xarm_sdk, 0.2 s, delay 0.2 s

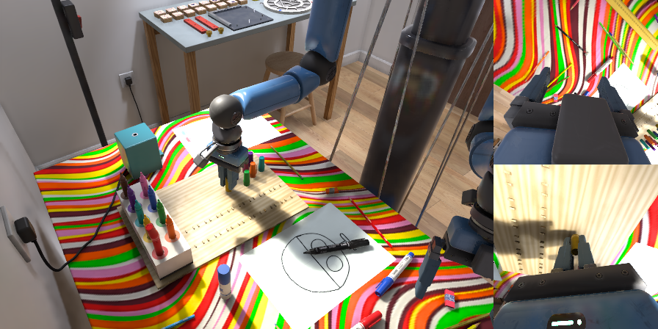R 419 -263 36, 0 0 -100, 15 -99 0, 15. L 505 282 205, 34 9 -94, 26 -97 0, 94. Base. Camera 905 205 711, -57 -47 -67, -64 77 0
right.set_servo_cartesian([419.2, -262.8, 35.9, 179.8, -0.2, 8.8])
right.set_gripper_position(131)
left.set_servo_cartesian([505.1, 282.3, 204.6, 179.8, -20.4, 15.2])
left.set_gripper_position(850)
base.move(0.0, 0.0, 0.0)

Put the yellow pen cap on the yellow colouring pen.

right.set_servo_cartesian([463.0, -254.2, 75.1, 180.2, -0.1, 12.1])
right.set_gripper_position(71)
left.set_servo_cartesian([507.1, 281.3, 203.9, 179.9, -20.3, 15.1])
base.move(0.2, -0.1, 0.0)
